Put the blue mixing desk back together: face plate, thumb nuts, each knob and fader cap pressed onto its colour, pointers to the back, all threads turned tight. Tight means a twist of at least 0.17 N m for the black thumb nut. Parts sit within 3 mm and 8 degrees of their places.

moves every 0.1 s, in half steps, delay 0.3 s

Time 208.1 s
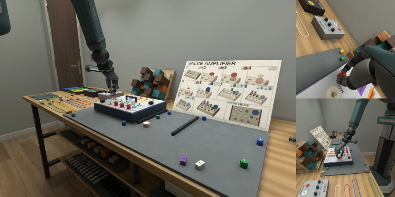C513 R448540463501600505527495596003t515535625i515561625m506545563e432412391

R506514450497504501500
R503518479
R502512492
hold
hold
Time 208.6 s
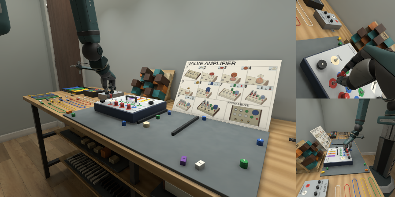C513 R450539439501600504533496594003t515535625i515561625m506545563e436403386

hold
R501506498
R501512498
R501512498
R500512500
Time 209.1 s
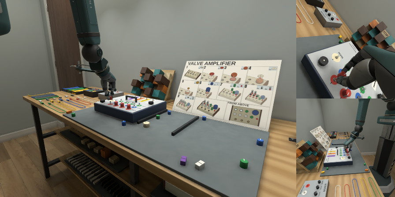C513 R450540438501600503533496594003t515535625i515561625m506545563e436404386

R500514500
R500516500
R501514498
hold
hold
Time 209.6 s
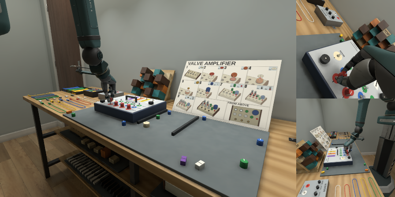C513 R450543438501600504533496594003t515535624i515561625m506545563e437406387

Rt501505498i501494498
Rt500502499i500498499
Rt500499500i500501500
R500500500t500497500i500504500
Rt500496500i500505500
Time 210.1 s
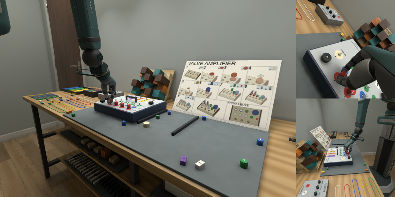C513 R450544438501600503533496594004t516534624i515561625m506545563e437407388

hold
Rt500497500i500501500m500499503
Rm500499507
R500500500497500501500t499498500m500497505
R497498505483500506500m500498505
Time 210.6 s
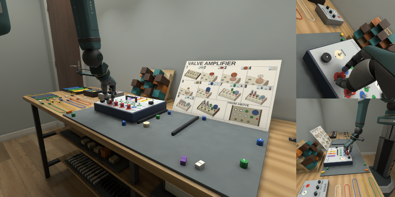C513 R450544438501600503533496594010t516530624i515566625m506545563e437407388

R491496511468498511500m500499504
R488494512460496513500m500500502
R489494507460498513500m500500502
R496496500474500508500m500501502
R501498494
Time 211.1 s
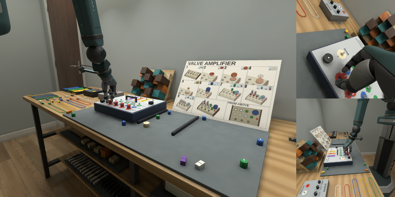C513 R449544439495598483531517594011t515528624i516565625m507542571e436405388

R506500494497500501500
R509500501500502500500m500501502
R511502502
R513500498500502500500
R512500495500502500500
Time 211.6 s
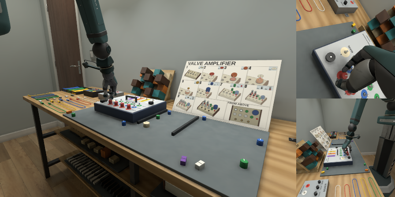C513 R449543438491596472530529591011t515528624i516565625m507543573e436406388

R510500494500504500500
R509500493
R508500491500502500500
R505500491
R504500493
